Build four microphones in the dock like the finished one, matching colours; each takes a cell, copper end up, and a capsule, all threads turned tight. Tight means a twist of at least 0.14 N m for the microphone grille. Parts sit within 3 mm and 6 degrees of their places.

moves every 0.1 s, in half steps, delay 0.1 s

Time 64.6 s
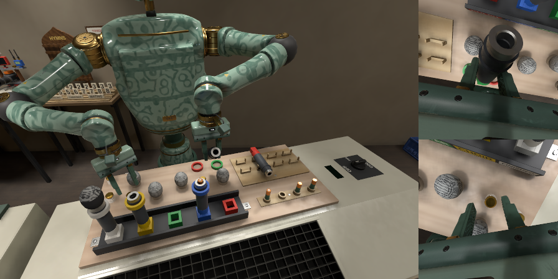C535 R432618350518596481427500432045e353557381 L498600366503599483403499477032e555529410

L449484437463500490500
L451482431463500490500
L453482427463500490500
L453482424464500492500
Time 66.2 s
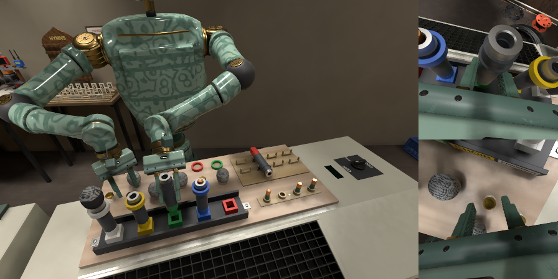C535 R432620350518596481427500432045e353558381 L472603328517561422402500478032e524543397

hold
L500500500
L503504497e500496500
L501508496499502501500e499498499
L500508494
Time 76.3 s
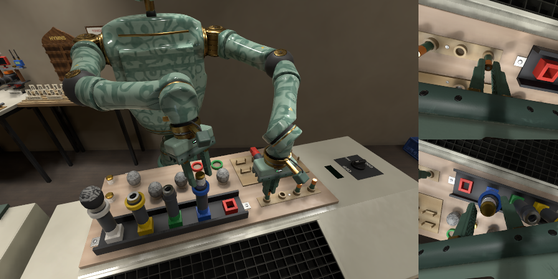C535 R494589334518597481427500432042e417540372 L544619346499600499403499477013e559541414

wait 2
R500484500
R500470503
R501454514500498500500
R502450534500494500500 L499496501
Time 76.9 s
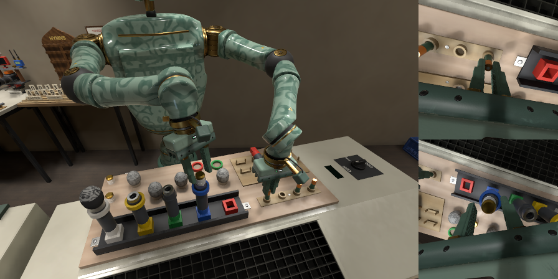C535 R494582335519596481428500431042e417538372 L544619346499600499403499477013e559540414

R503482562500492503500 L499486501
R505526586500492503500 L501472501
R505548599501492501500 L499448501
R505550602501492501500 L490426502
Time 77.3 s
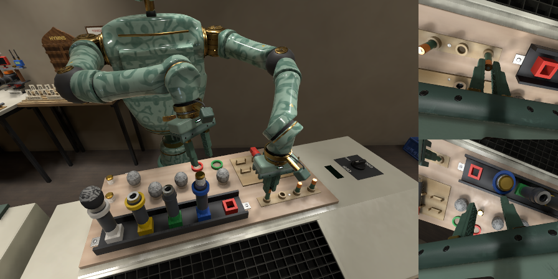C535 R495587353518597482432500427042e414539371 L544611346499600498403499477013e560537415

R505550602503492503500 L461428507
R508554602503492503503 L430440512
R514560594501490501500 L411452514
R520566585501488501511 L407456513e478464480
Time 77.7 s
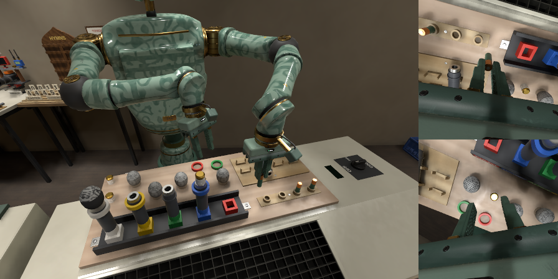C535 R497598371518597484436499423045e415546372 L532600349500600498403499477013e560529414

R528574577503486503500 L404458510e469464475
R533580568504486501508 L405458506
R534580558501486501500 L405456497
R529574545500488500500 L407456489
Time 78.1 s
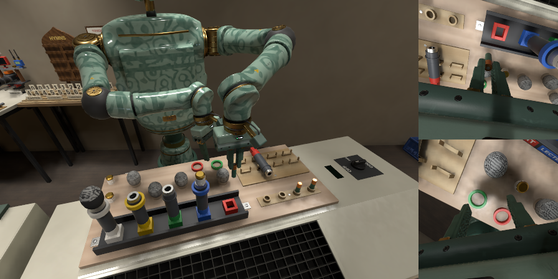C535 R504614386518598488444500417063e423556379 L512591350500600499403499477013e552522408

R520556529 L408456479
R508536512501498499500 L411456470
R500520503 L415456460
R497508500500498500500 L419458453
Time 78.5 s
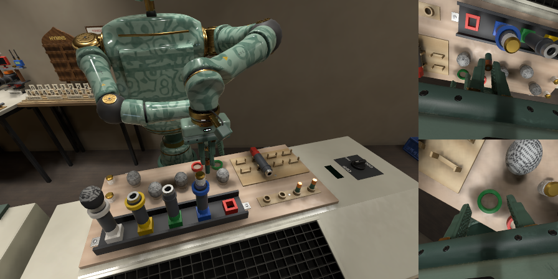C535 R507623390518598489447500415063e426561383 L493582343500600499403499477013e537518400

L420458449
R500500500500500500500 L424462447
L431480451
L443500459497500500500
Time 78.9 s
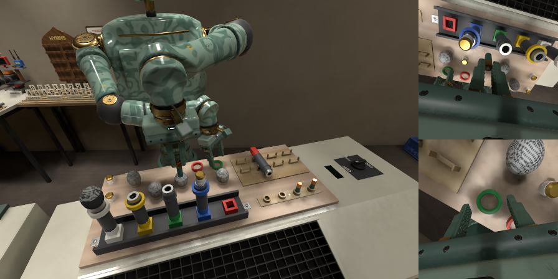C535 R506624390518598489447500415063e426562383 L477575333499600500403499477013e514518395

L466514478
L488520492
R501498501 L501516499
L503510500
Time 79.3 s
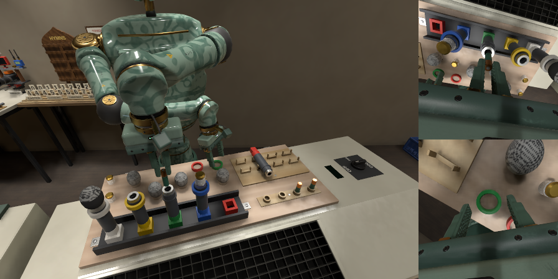C535 R507624390518598489447500415063e426562383 L472578329499600499403499477013e506522394

hold
hold
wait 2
L499502501
L497506503
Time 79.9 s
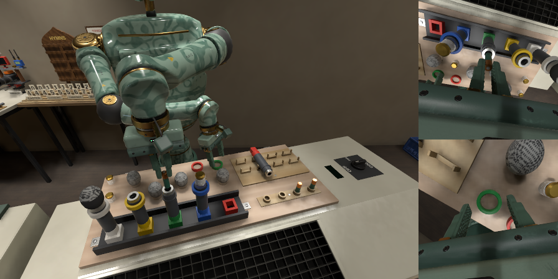C535 R507624390518598489447500415063e426562383 L472579329499600499403499477013e506522394

L499510504499500499500
L500510503
L501510501
L500510500
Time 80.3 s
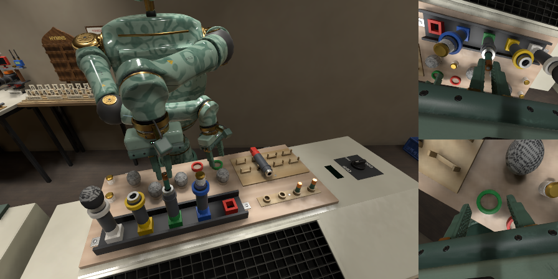C535 R507624390518598489447500415063e426562383 L472581330500600498403499477013e507523394

L499510501
L499510501
L501510501
L500510500
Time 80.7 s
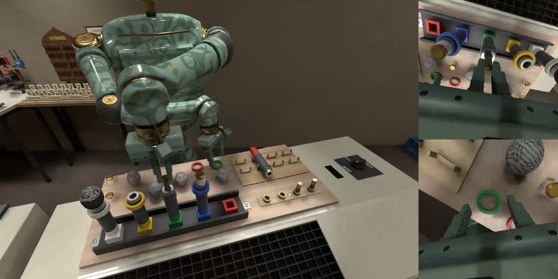C535 R507624390518598489447500415063e426562383 L472583330500600498403499477013e507525394

L499512501
L499512501
L499510501
L501510501
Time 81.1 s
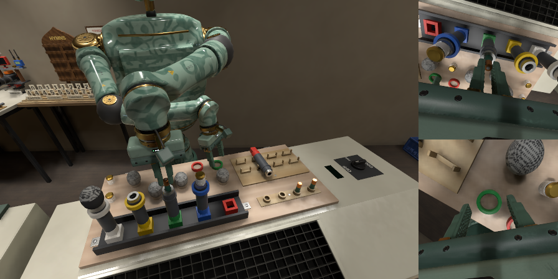C535 R507624390518598489447500415063e426562383 L472586330500600498403499477013e507526394

L501510501
L500510500
L499510501
L499510501
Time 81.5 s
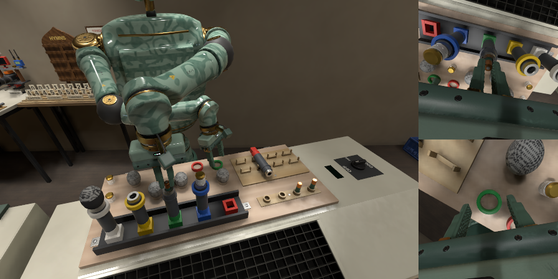C535 R507624390518598489447500415063e426562383 L472588329500600498403499477013e507528394

L499510501
L499510501
L499512501
L500510500
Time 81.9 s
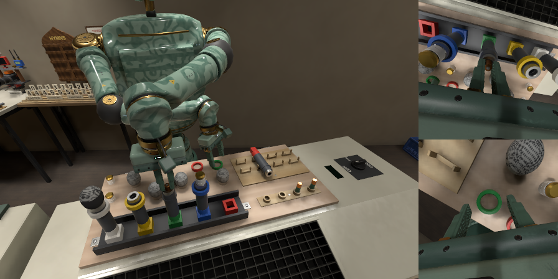C535 R507624390518598489447500415063e426562383 L472591330500600498403499477013e507529394

L501506501
L500498500
L500498500
hold
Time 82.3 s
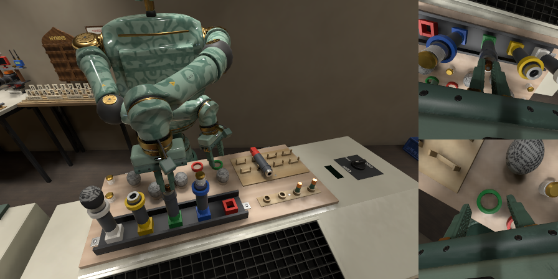C535 R507624390518598489447500415063e426562383 L472591329500600498403499477013e507529394

hold
hold
hold
R500512500 L500500500500500500518
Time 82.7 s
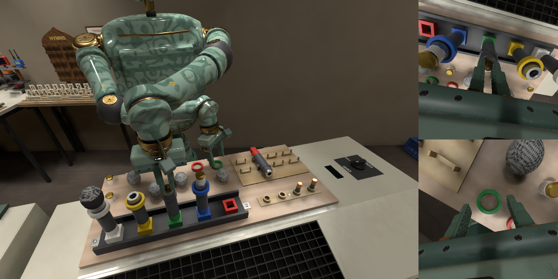C535 R507624390518598489447500415063e426562383 L472591330500600498403499477013e507529394

R500524500
R500528503
R500524503
R499516501
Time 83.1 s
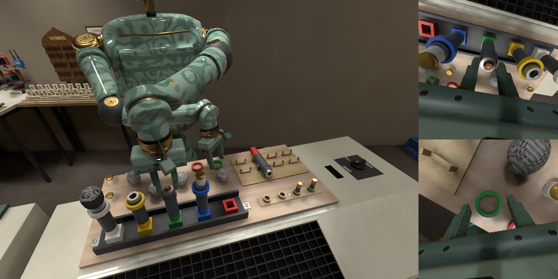C535 R507628390518598489447500415063e426564385 L472591329500600498403499477031e506529394

R500506500
hold
hold
R500500503500500500460
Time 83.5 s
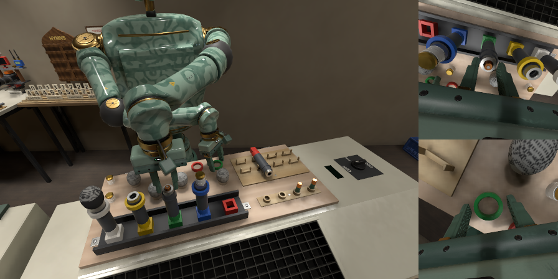C535 R507630390518598489447500415063e426565385 L472591329500600498403499477031e506529394

R500500503500500500460
R500500500500500500460
R500498500500500500490
R500498500500500500490
R500498500500500500490
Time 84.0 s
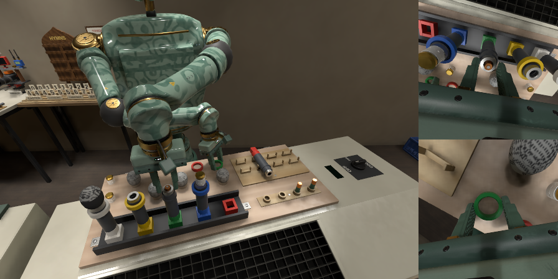C535 R507630390518598489447500415045e426565385 L472591329500600498403499477031e506529394

hold
R499500501
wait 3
L500484503
L503472506
L518474525504500501500
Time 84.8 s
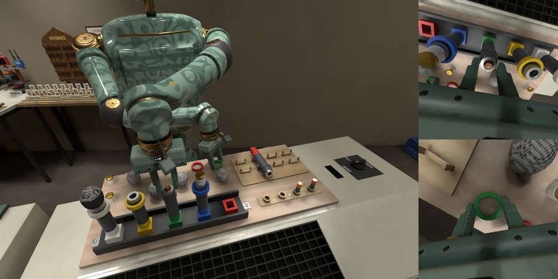C535 R506630390518598489447500415045e426565385 L472589330500600498403499477031e508527394

L538486548511500502500
L556502570513500504500
L563518582516500504500
L568524589517500505500
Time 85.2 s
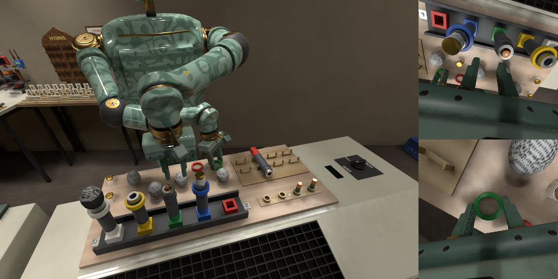C535 R506630390518598489447500415045e426565385 L481588341498600504403499477031e527524396

L567526590517500505500
L568526589519500503500
L571526586519500503500
L575528581519500503500
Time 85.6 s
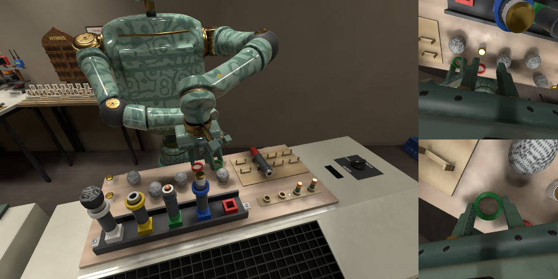C535 R506630390518598489447500415045e426565385 L495593359495599516403499477031e546526404

L580530576519500503505
L584530568520500505500
L589530562520500505505
L595530556521500503500
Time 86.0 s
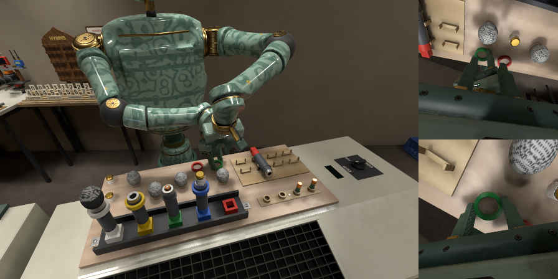C535 R506630390518598489447500415045e426565385 L512600374492596528403499477041e561529415

R501496501 L596530549521500503505
R500486500 L597530542520500505500
R499472499 L595530538519500503505
R494450492 L592532535519500503500
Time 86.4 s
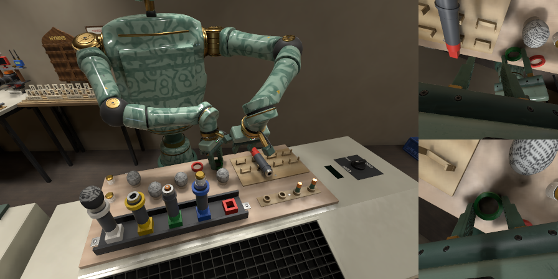C535 R507628390518598489447500415045e426564384 L532606384489590542403499477051e568533423

R488432481 L581530530516500504500
R475432456 L550528519510500501500
R463442434 L522526509
R455448421 L503516503
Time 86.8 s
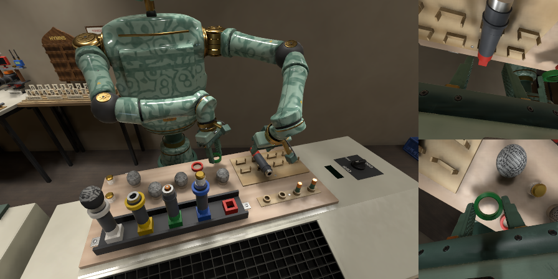C535 R503615383518598489447500415045e420556377 L547613389487585550403499476051e570537425

R455448419 L499508501
R457448420
R457450420
R455450421
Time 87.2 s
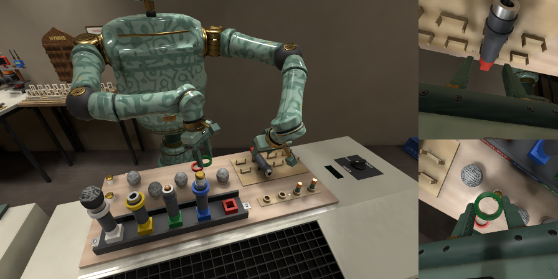C535 R494604366518598489447500415045e410549371 L547615389487586550403499477051e570538425

R454450420
R455448421
R457448420
R457450420
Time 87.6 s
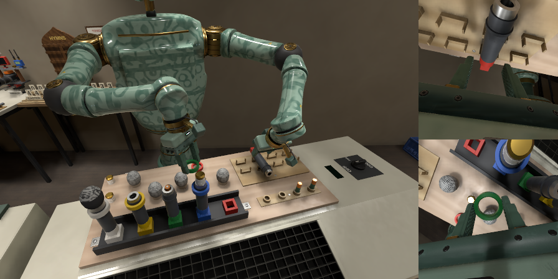C535 R484593349518598489447500415045e402543368 L547615389487586550403499477051e570538425

R457452423
R460468428
R466488439
R480508463
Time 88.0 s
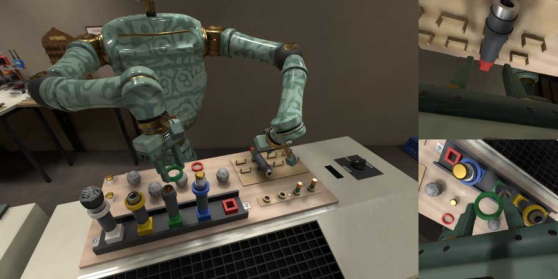C535 R475585332518598489447500415045e399539367 L547615389487586550403499477051e570538425

R492518485
R499516499
R499508501
hold
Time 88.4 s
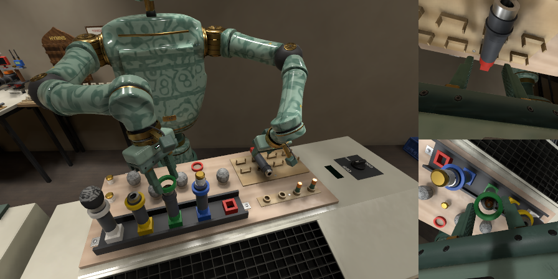C535 R474588329518598488447500415045e399541368 L547615389487586550403499477051e570538425

hold
hold
R500500503
R499502501
R500506500
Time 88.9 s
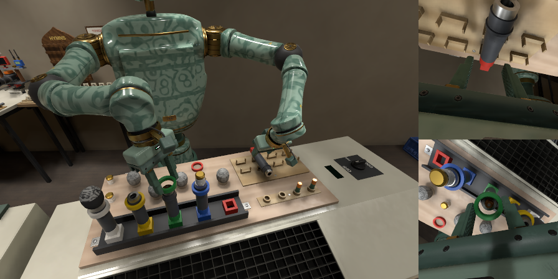C535 R473589329518598488447500415045e399541368 L547615389487586550403499477051e570538425

R500508500
R500510503
R499510501
R499510501
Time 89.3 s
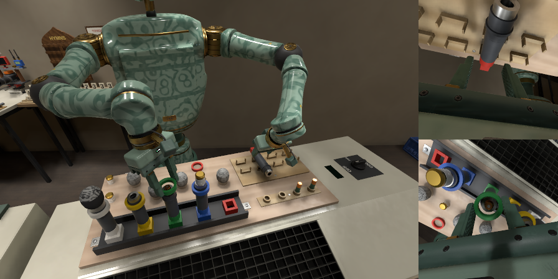C535 R473591329518598488447500415045e399542368 L547615389487586550403499477051e570538425

R500510500
R500512500
R499510501
R500510503
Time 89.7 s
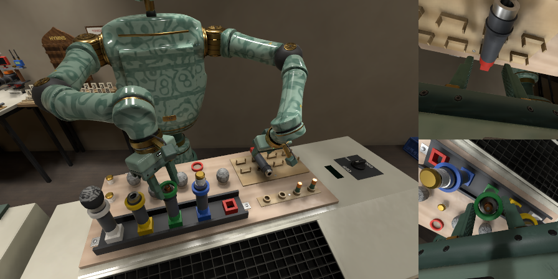C535 R473593329518598488447500415045e399544368 L547615389487586550403499477051e570538425

R499510501
R500510500
R500510500
R500510503
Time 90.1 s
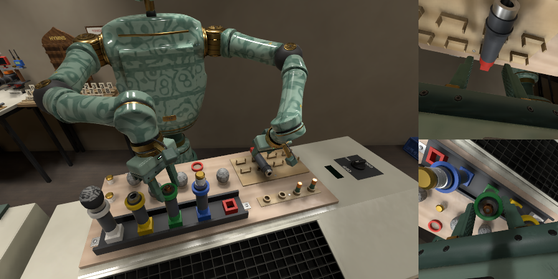C535 R473596329518598488447500415045e399545368 L547615389487586550403499477051e570538425

R500512503
R499510501
R499508501
R500506500
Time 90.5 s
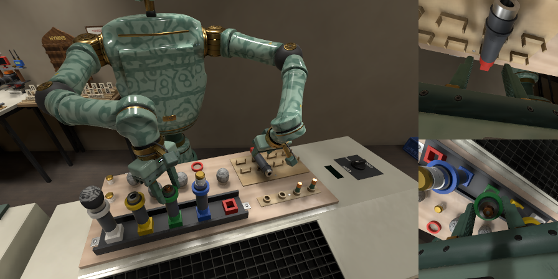C535 R473597329518598488447499415046e399546369 L547614389487586550403499477051e570538425

R500500500
hold
hold
hold
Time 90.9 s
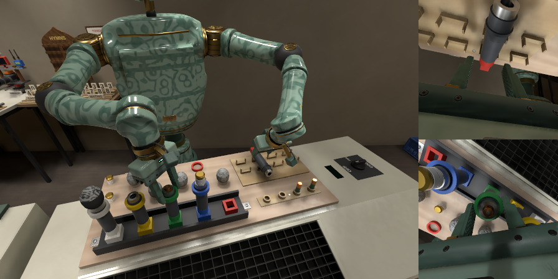C535 R473597329518598488447500415045e399546369 L547615389487586550403499477051e570538425

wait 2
R500500500500500500519 L500510500
L500522500501500501500
L500538500
L499546501
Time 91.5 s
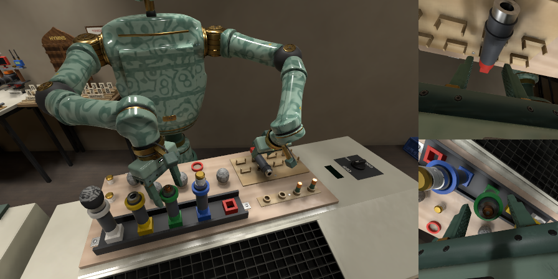C535 R473598329518598488447500415064e399546369 L547619389487585551403499477051e568541424

L499540501
L500526500
R499498501 L500514500
L500506500
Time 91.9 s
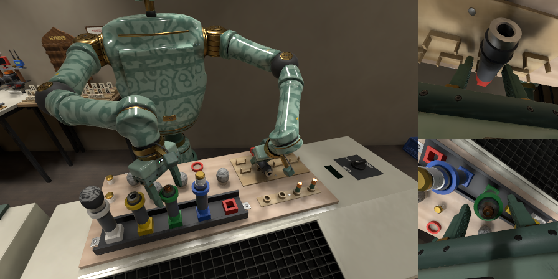C535 R473598329518598488447500415064e399546369 L547625389487585551403499477051e567545423

hold
hold
L499500501500502500460
L499500501500502500460
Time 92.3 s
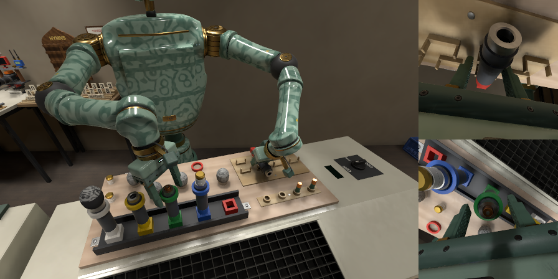C535 R473597329518598488447500415064e399546369 L547626389487585551403499477049e567545423

L499498501500500500460
L501498501500500500490
L500498500500500500490
L500498500500500500490
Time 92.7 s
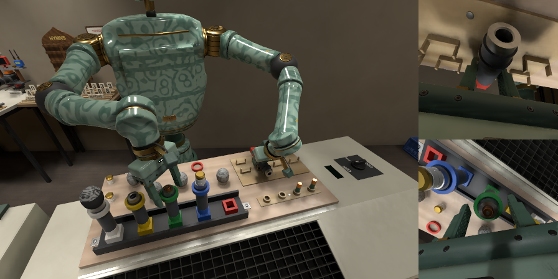C535 R473597329518598488447500415064e399546369 L547626389487585551403499477032e567545423

hold
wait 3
R499484501 L501486501
R497470503 L501468501499500499500
R485462516 L500442500491500498500
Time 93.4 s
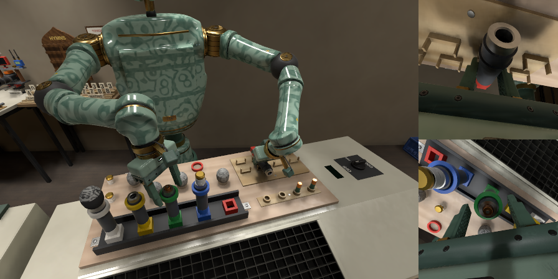C535 R473594329518598488447499415064e399545368 L547623389487585550403499477032e568543424

R469466531501500501500 L498422496483498495500
R446488551503500506500 L494420486473498494500
R431514567503500506500 L488434478469500493500
R423528576504500504500 L479458467467500492500
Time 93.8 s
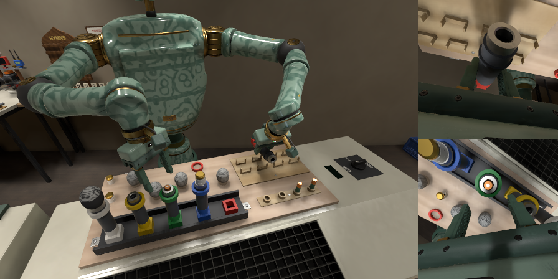C535 R463592338516598489447499415064e386543368 L546608386491594534403499477032e574534432

R420530576506500505500 L471478457467500492500
R420530576505500507500 L468486452464500492500
R420532576505500507500 L468488452464500492500
R418532572506500505500 L468486452464498492500
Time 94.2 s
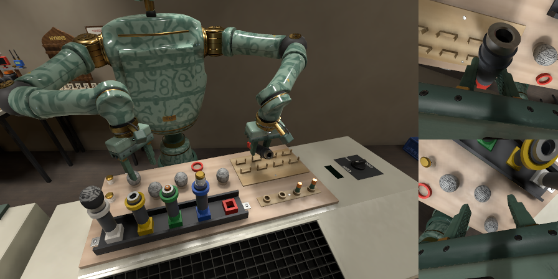C535 R447598354512599491447499415064e368545371 L540605376497600509403500477032e575532432

R414536565507500507493 L468486452464498492500
R409538555506500508500 L467486451464500492500
R406540547506500508494 L468486452464500492500
R404544537508500510500 L467484453464500492500
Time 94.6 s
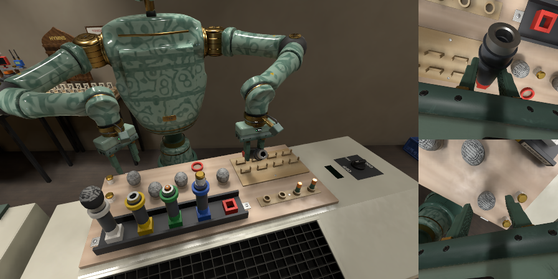C535 R425607366507600495447499415051e352547378 L532601364505598480403500476032e574532431

R401546529508500510494 L467484453464500492500
R408544524506500508500 L468484452464500492500
R419542521505500507500 L468482452463500490500
R450536514 L467482453463500490500
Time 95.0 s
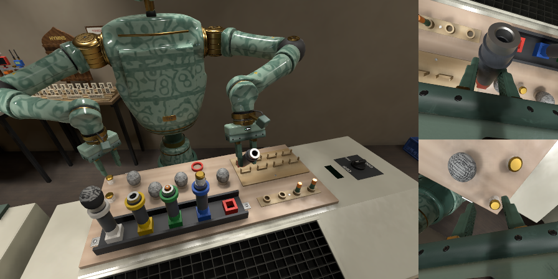C535 R408616371502600499447500415045e338549389 L526598355510590458403500476032e572534427

R478528507 L467482453464500492500
R494518500501500501500 L468482452464500492500e479514475
L470482453464500492500e478514474
R499502501 L470488456464500492500e475522474
